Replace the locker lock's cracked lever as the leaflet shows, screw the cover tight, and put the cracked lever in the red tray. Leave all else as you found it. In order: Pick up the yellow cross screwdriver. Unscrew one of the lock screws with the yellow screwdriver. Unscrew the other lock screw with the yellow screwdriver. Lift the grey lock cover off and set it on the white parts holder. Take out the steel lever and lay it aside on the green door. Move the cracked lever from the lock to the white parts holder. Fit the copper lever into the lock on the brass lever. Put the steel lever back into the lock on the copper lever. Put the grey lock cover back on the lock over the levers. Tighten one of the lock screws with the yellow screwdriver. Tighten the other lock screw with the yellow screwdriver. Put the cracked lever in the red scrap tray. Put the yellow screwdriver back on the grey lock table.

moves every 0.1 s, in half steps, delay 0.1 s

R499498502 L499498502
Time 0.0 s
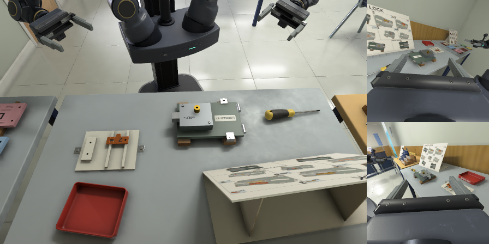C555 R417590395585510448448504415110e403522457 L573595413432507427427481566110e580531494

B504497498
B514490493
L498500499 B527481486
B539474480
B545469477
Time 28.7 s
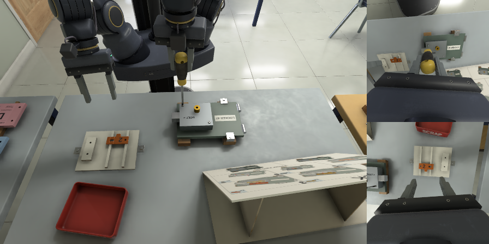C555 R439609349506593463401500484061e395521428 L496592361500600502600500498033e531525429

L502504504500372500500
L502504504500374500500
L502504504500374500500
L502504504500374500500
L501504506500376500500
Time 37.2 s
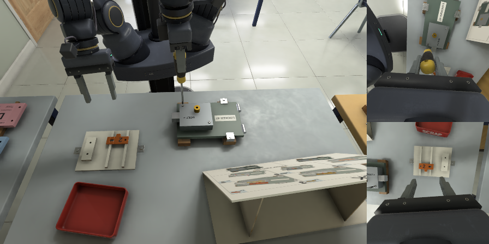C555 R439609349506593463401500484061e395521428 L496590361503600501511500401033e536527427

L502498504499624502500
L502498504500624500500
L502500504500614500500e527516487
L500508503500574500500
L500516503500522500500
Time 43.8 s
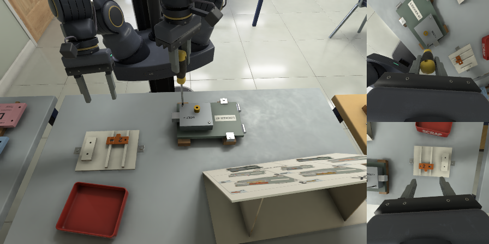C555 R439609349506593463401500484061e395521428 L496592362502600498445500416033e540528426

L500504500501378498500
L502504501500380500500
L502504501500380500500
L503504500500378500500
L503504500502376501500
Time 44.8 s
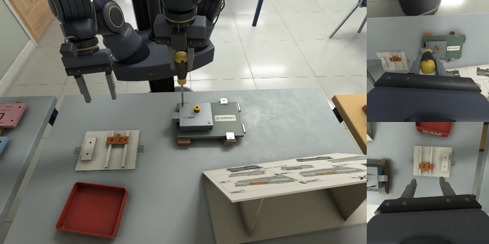C555 R439609349506593463401500484061e395521428 L496592361500600502600500500033e530525430

L502504504501380498500
L502504504500378500500
L502504504500380500500
L501504506500378500500
L501504506500380500500
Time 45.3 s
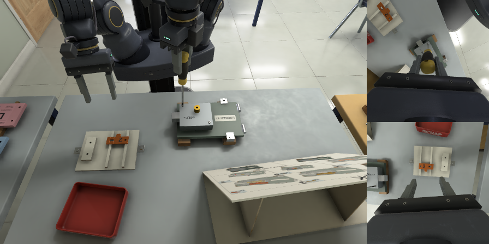C555 R439609349506593463401500484061e395521428 L497592361498600501547500588033e525523433

L501504506500376500500
L501504506500376500500
L499504504500380500500
L499504504500388500500
L499504504500426500500
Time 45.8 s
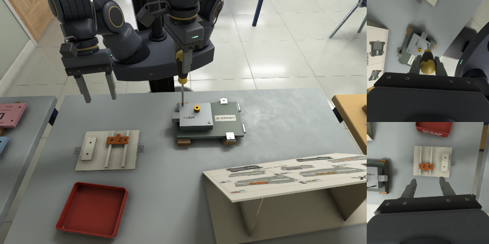C555 R439609349506593463401500484061e395521428 L497592362498600498446500584033e519521437

L500504503500472500500
hold
hold
L500496503
L500488503500506500500
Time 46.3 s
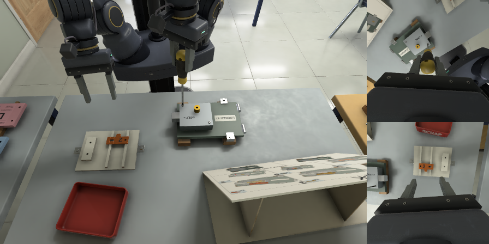C555 R439609349506593463401500484061e395521428 L497592362498600498422500562033e516520438

L506480499500546500500
L509480494500588500500
L512484494500610500500
L510484493499616502500
L510482493499618502500
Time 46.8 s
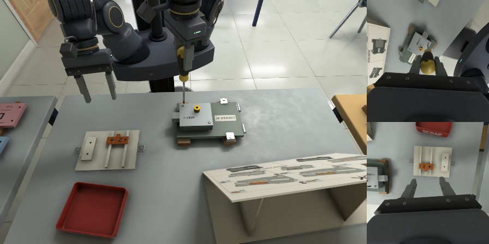C555 R439609349506593463401500484061e395521428 L498588360498600499462500593033e520521436

L511484491500616500500
L515488489500614500500
L518492486500616500500
L521496481500618500500
L524498480500616500500
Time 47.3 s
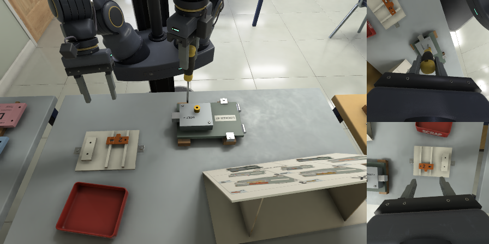C555 R439609349506593463401500484061e395521428 L501585358497600501552500585033e526524431

L525498479500616500500
L524498480500616500500
L523498482500616500500
L523498485500616500500
L522500486500616500500
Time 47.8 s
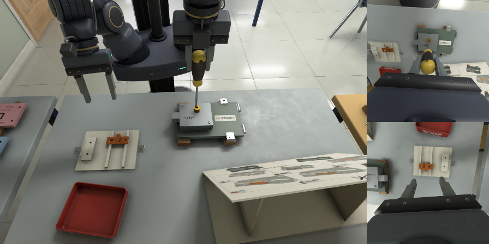C555 R439609349506593463401500484061e395521428 L507585351500600503599500488033e531528424

L522500486500618500500
L522500484499618502500
L521502485500616500500
L521502488500614500500
L518502488498616499500
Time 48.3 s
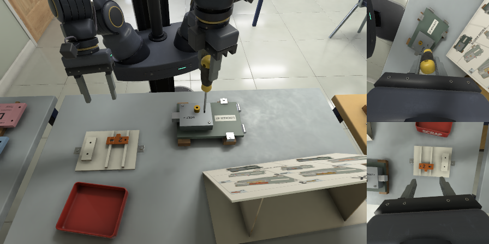C555 R440609349506593463401500484061e395521428 L513585347502600502539501408033e537532420

L515506493499618502500
L508510499500618500500
L506510502500616500500
L504510501499616502500
L507510500499614502500
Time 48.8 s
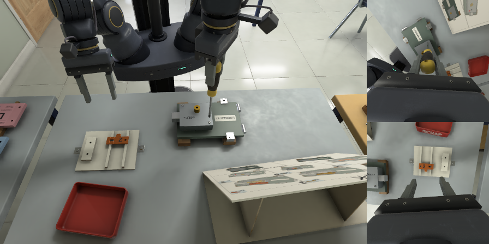C555 R440609349506593463401500484061e395521428 L516588345503600499440501420033e543534419

L507510500500608500500
L503506502500568500500
L500502503500530500500
hold
hold
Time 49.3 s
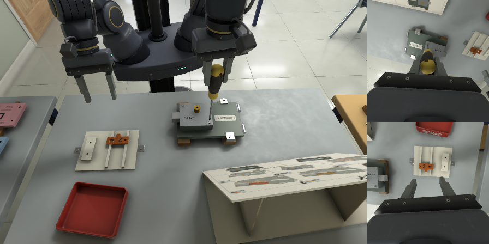C555 R440609349506593463401500484061e395521428 L517590345501600497402500479033e547536418

L502502501
L502508501
L500514503
L499518502500492500500
L499512502500452500500
